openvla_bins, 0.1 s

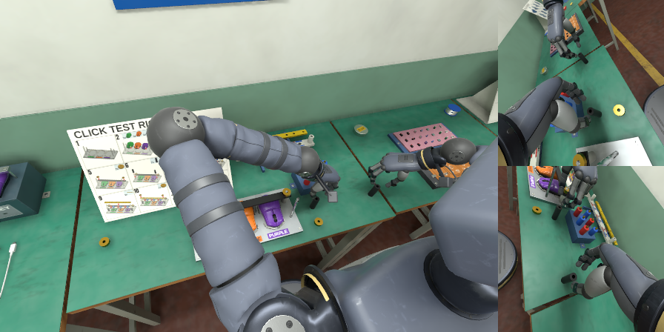R 445 54 813, -5 61 79, -92 -34 20, 32, tips 15 23 124, 24 70 125, 6 71 125, -10 40 66, -21 39 59. L 224 85 762, -5 61 79, -90 32 -30, 32, tips 15 -24 124, 24 -70 125, 6 -71 125, -10 -40 66, -21 -39 60. Base. Camera 742, 5 -61 -79

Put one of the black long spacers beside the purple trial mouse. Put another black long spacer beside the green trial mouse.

128 128 128 128 128 128 85 128 128 128 128 128 128 128 128 128 128 128 128 128 128 128 128 129 129 128 128 128 85 128 128 128 128 128 128 128 128 128 128 128 128 128 128 128 128 128 128
